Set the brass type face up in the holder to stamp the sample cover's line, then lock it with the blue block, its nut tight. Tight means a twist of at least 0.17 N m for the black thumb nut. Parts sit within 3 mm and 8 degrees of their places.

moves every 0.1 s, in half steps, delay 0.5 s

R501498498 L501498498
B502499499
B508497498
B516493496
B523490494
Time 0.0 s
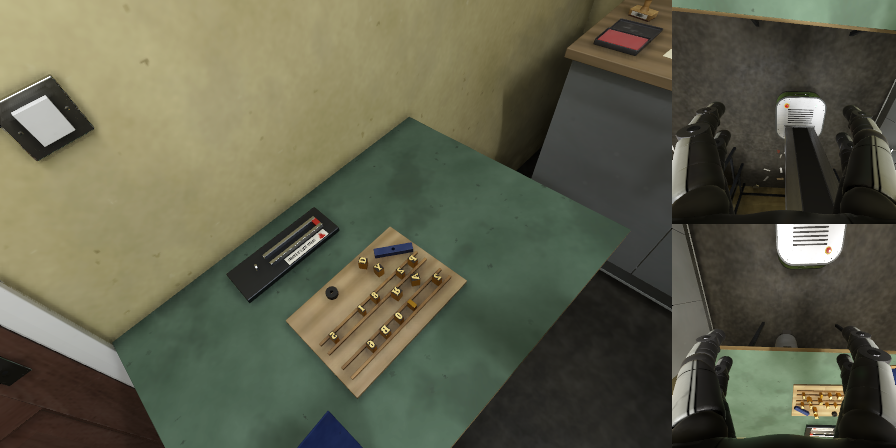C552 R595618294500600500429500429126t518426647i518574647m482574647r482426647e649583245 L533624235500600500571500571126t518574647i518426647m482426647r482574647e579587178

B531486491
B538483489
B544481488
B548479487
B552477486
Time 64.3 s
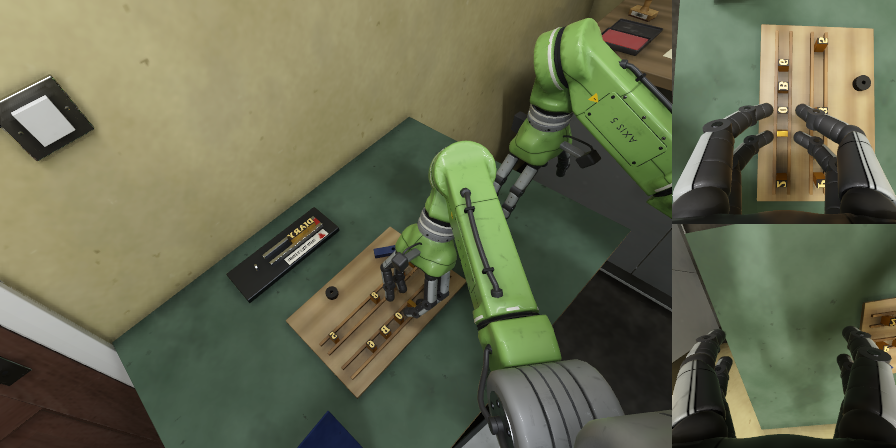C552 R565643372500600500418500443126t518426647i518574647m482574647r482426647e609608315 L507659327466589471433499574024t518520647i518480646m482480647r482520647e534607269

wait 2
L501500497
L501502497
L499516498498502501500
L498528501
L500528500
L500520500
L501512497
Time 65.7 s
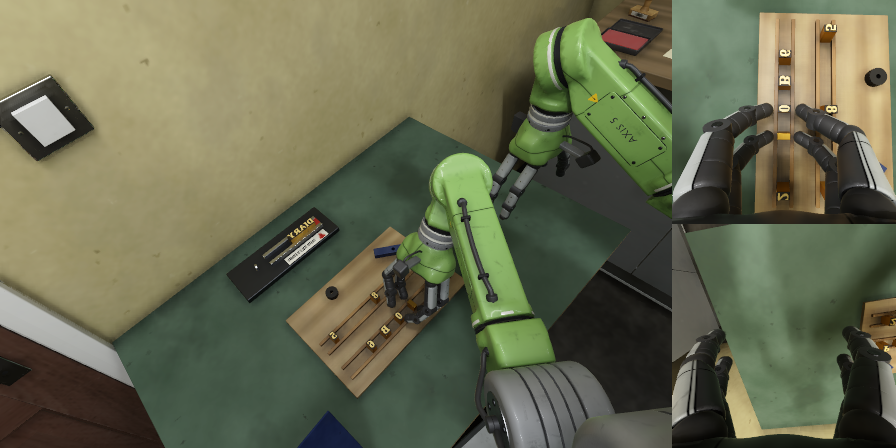C552 R565643372500600500418500443126t518426647i518574647m482574647r482426647e609608314 L507665327466589469433500574024t518520647i518480646m482480647r482520647e534611270

L501500497r500495500
Lt500494500i500505500m500505500r500495500
Lt500494500i500505500m500505500r500495500
Lt500494500i500505500m500502500r500499500
Lt500494500i500505500m500500499
Lt500494500i500505500m500500499
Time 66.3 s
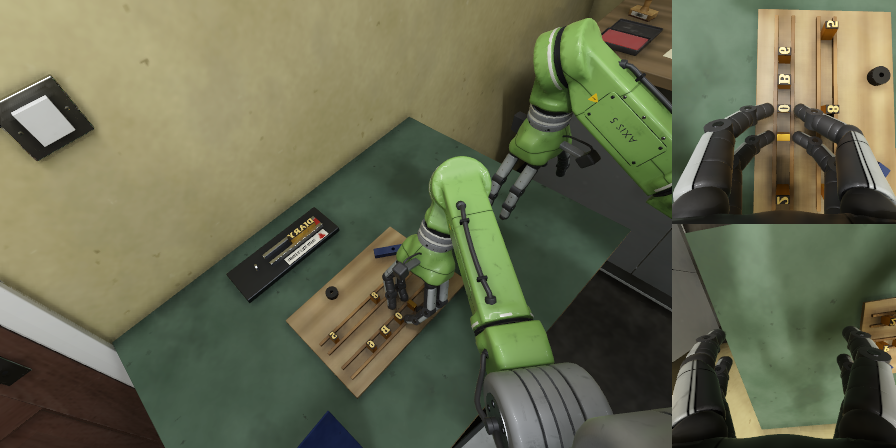C552 R565643372500600500418500443126t518426647i518574647m482574647r482426647e609608315 L506666328466589469433500574018t518516647i518482646m482482647r482518647e534612270

Li500505500
Lt500498499i500502499m500502499r500497499
Lt500493496i500509496m500510497r500489496
Lt500488493i500516491m500517493r500482492
Lt500485492i500520489m500520491r500479490
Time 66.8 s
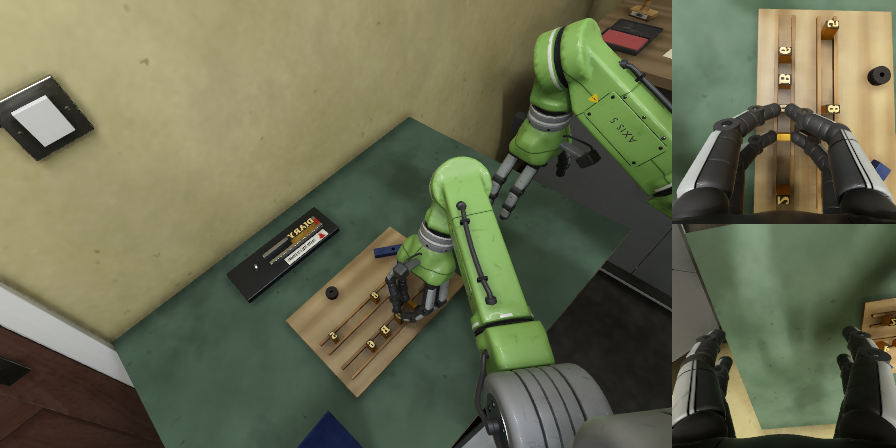C552 R565643372500600500418500443126t518426647i518574647m482574647r482426647e609608314 L507666327466589470433500574001t518507647i518489647m482484647r482516647e534612270

Li500520490r500480491
hold
Lt500489494
hold
hold
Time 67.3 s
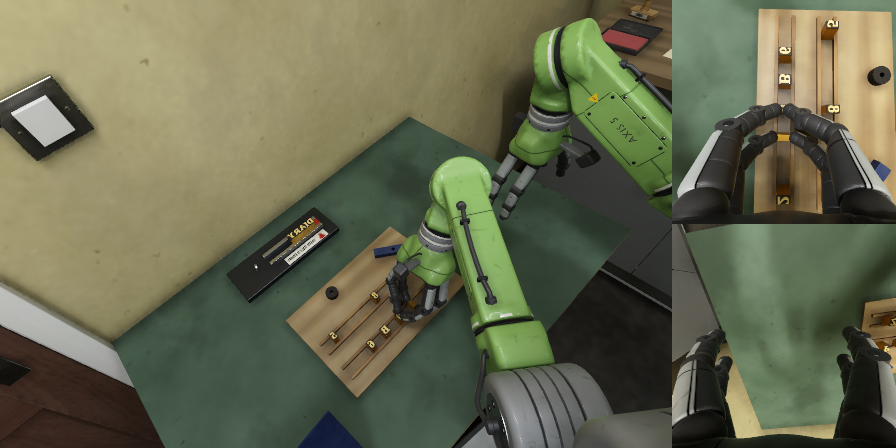C552 R565643372500600500418500443126t518426647i518574647m482574647r482426647e609608315 L506666327466589469433500574000t518504646i518493645m482486646r482514646e534612270

L500498500
L500496500
L500488500
L500478500
L497460503
L491446512
L477446530
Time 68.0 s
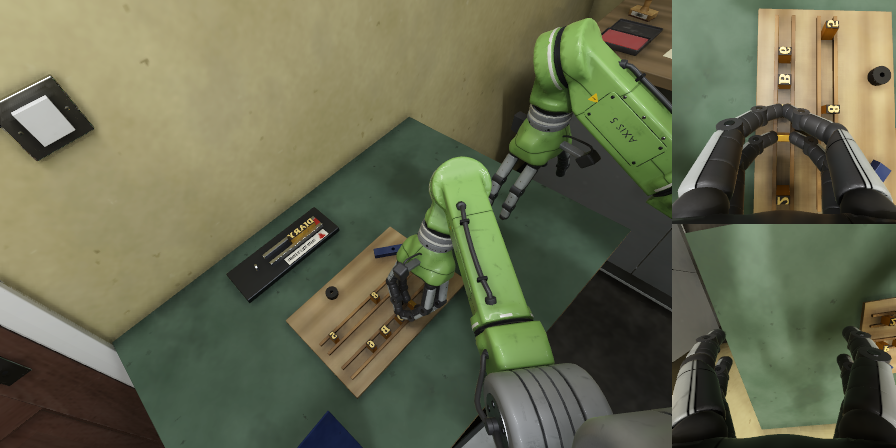C552 R565643372500600500418500443126t518426647i518574647m482574647r482426647e609608314 L506666328466589469433500574000t518503645i518493645m482486646r482513646e534612270

L459456551
L436474575
L419488587500502500500
L404496586
L396498576
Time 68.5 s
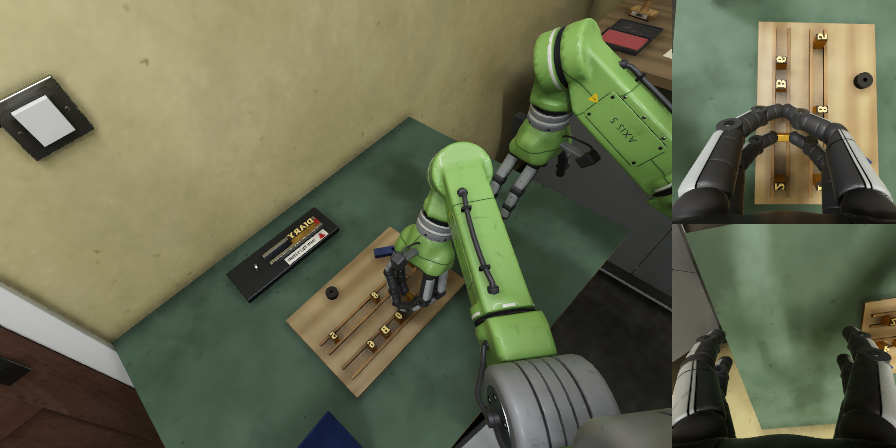C552 R565643372500600500418500443126t518426647i518574647m482574647r482426647e609608314 L506658329466589470433500574000t518503645i518493645m482486646r482513646e534607271

L387498565504502501500
L384496555
L377496543
L374498533
L381500524505504502500
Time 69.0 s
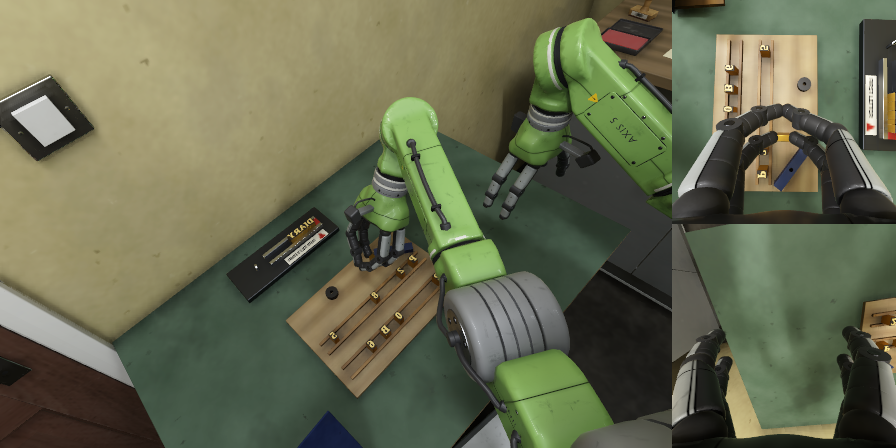C552 R565644372500600500418500443126t518426647i518574647m482574647r482426647e609608314 L488653348467589468433502574000t518503645i518493645m482486646r482513646e526601292

L399498514
L429498505
L458498501
L480500499
hold
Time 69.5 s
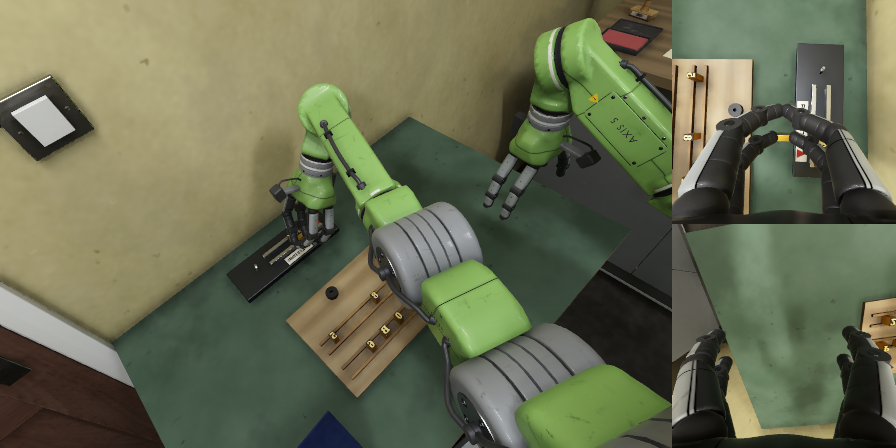C552 R565643372500600500418500443126t518426647i518574647m482574647r482426647e609608314 L460652361467589468433502574000t518503645i518493645m482486646r482513646e508593310

hold
hold
L501498497500500500500
B500499500
B501492500
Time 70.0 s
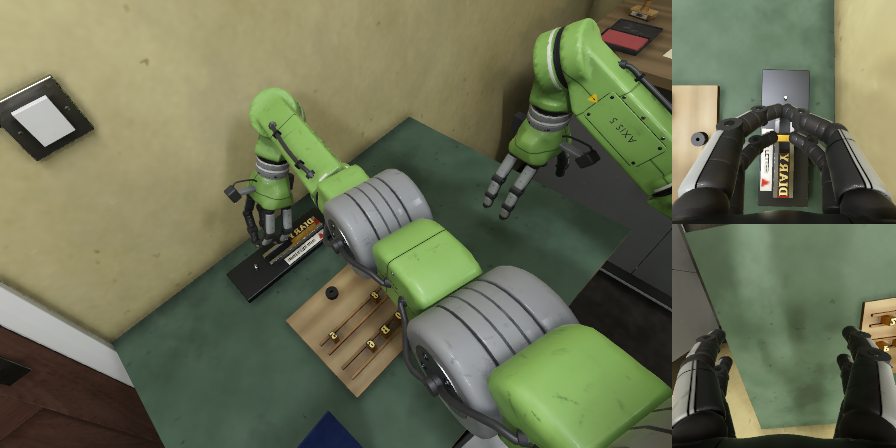C552 R565643372500600500418500443126t518426647i518574647m482574647r482426647e609608314 L440652364466589470434500575000t518503645i518493645m482486646r482513646e498586315

B503483500
B504478500
B503483500
hold
hold
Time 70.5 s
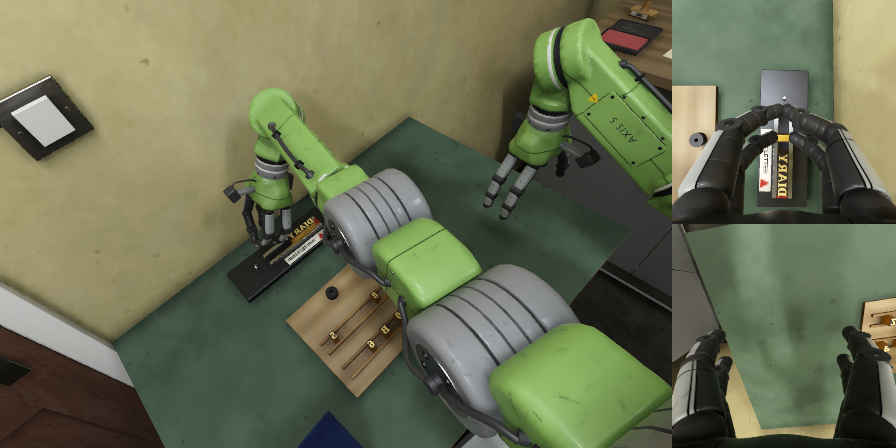C552 R565643372500600500418500443126t518426647i518574647m482574647r482426647e609608314 L439652364466589470434500576000t518503645i518493645m482486646r482513646e498586315

hold
hold
hold
hold
hold
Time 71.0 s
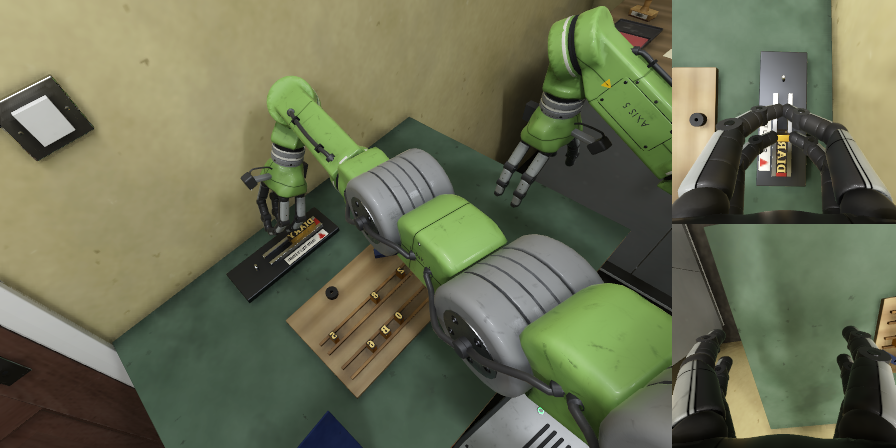C552 R572644378500600499418499443126t518426647i518574647m482574647r482426647e615608320 L446652370465589470435500576000t518503645i518493645m482486646r482513646e504586321

hold
hold
hold
L499504492
L500508494
